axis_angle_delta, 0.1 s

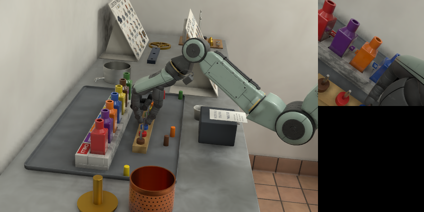R 691 -177 60, 5 0 -100, 100 0 5, 0, tips 20 45 149, 22 68 151, 8 53 90, -13 48 80. Base. Camera 567 943 594, 7 -91 -40, -99 -10 6

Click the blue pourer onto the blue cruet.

position: 0.0 0.0 -0.1; thumb: 0.0 0.2 -0.1; index: 0.0 -0.2 -0.1; middle: 0.0 0.0 0.0; ring: 0.0 0.0 0.0
base: 0.0 0.0 0.0
